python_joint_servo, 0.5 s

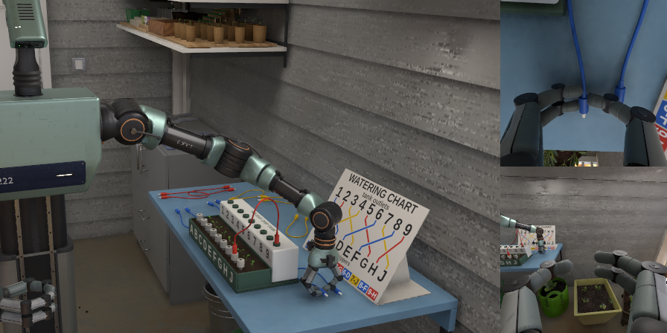R joints 37 3 70 91 -84 14, 632 -31 321, 13 99 1, 99 -13 6, 28, tips 0 -23 130, 12 22 131, -12 22 131. L joints -12 68 57 77 -68 -127, 301 721 10, -1 0 -100, 6 100 0, 6, tips 0 13 129, 12 -9 130, -12 -11 130. Torso joints 804. Base. Camera 1633 -144 842, -87 41 -28, 42 91 2
right.servo_j([0.652, 0.060, 1.218, 1.594, -1.461, 0.241])
right.gripper.move(0.028)
right.move_thumb(0.000, -0.023, 0.130)
right.move_index(0.012, 0.022, 0.131)
right.move_middle(-0.012, 0.022, 0.131)
left.servo_j([-0.205, 1.186, 0.987, 1.351, -1.194, -2.210])
left.gripper.move(0.006)
left.move_thumb(0.000, 0.013, 0.129)
left.move_index(0.012, -0.009, 0.130)
left.move_middle(-0.012, -0.011, 0.130)
torso.move(0.804)
base.move(0.000, 0.000, 0.000)

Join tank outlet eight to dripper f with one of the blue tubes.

right.servo_j([0.651, 0.060, 1.219, 1.595, -1.461, 0.241])
right.move_middle(-0.012, 0.022, 0.130)
left.servo_j([0.159, 1.186, 0.854, 1.160, -1.512, -2.233])
left.gripper.move(0.000)
left.move_thumb(0.000, 0.000, 0.121)
left.move_index(0.012, 0.001, 0.124)
left.move_middle(-0.012, 0.000, 0.124)
